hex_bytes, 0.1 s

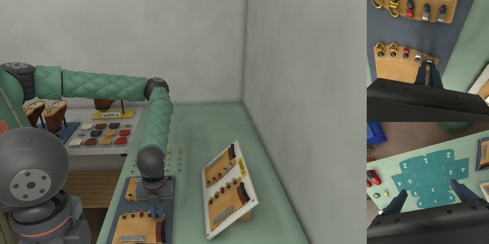R -184 384 270, 0 100 0, 1 0 100, 110. L -116 675 722, 0 100 0, 100 0 0, 11. Base. Camera 707, -2 43 90, 100 4 0

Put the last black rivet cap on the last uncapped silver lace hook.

800800800800800800000800800800800800800C44800800800
